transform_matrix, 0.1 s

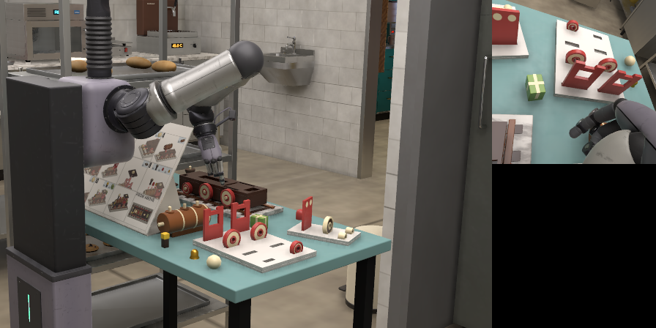R 340 -141 124, 38 7 -92, -54 -79 -29, 30, tips 12 10 105, 12 69 105, 5 37 62, -8 34 55. Base. Camera -942 -1682 615, 65 73 -22, 75 -66 2
matrix: 0.752 -0.539 0.379 0.340 -0.605 -0.792 0.074 -0.141 0.261 -0.285 -0.922 0.124; gripper: 0.030; thumb: 0.012 0.010 0.105; index: 0.012 0.069 0.105; middle: 0.005 0.037 0.062; ring: -0.008 0.034 0.055
base: 0.000 0.000 0.000

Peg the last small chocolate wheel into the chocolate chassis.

matrix: 0.511 -0.799 0.318 0.324 -0.804 -0.575 -0.153 -0.231 0.305 -0.177 -0.936 0.123; gripper: 0.031; thumb: 0.013 0.010 0.104; index: 0.012 0.070 0.105; middle: 0.005 0.037 0.063
